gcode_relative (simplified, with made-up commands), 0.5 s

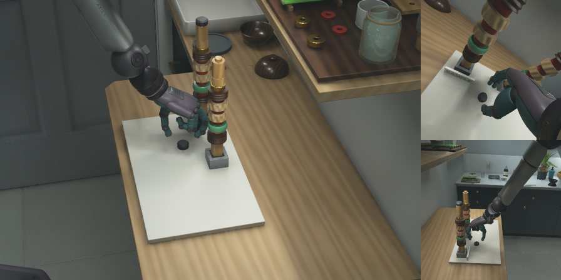R 559 192 60, 0 0 -100, 98 21 0, 52, tips 15 13 124, 24 80 126, 7 80 125, -10 40 66, -22 39 59. Base. Camera 815 -1091 1061, -12 78 -62, 99 15 1

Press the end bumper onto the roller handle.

G91 G1 X-0.3 Y-1.7 Z-24.3 A0.0 B0.0 C0.0 S41.0
M100 (thumb) -0.1 4.9 0.0
M100 (index) 0.0 -5.1 0.0
M100 (middle) -1.0 -4.8 0.0
